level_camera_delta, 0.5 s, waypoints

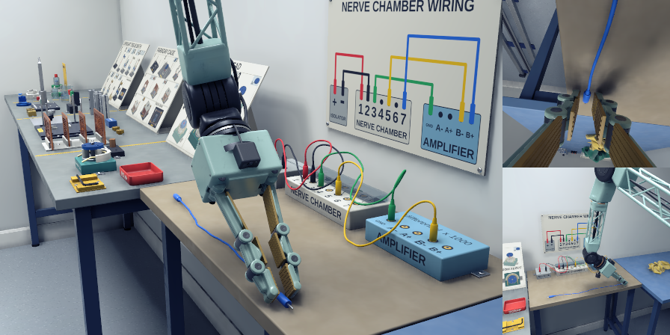R 34 377 744, 31 67 -68, 91 0 42, 22. Camera 405, 0 27 96, 100 1 0

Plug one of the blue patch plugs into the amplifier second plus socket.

R500500500500500500478
